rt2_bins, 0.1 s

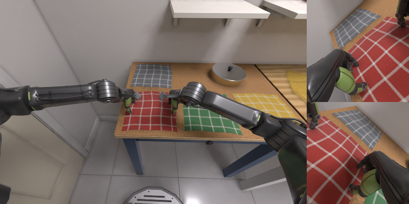R 511 -74 815, -1 8 -100, 98 17 0, 32, tips 15 15 124, 15 79 126, 6 44 75, -10 40 66, -22 40 59. L 510 126 815, -1 -8 -100, -99 17 -1, 32, tips 15 -15 124, 15 -79 125, 7 -44 75, -10 -40 66, -22 -39 59. Base. Head 2 48. Camera 101 3 1309, 67 2 -74, 3 -100 0

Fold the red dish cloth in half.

0 128 128 128 128 128 128 217 128 128 128 128 128 128 128 128 128 128 128 128 128 128 128 128 128 128 128 128 128 189 128 128 128 128 128 128 128 128 128 128 128 128 128 128 128 128 128 128 128 128
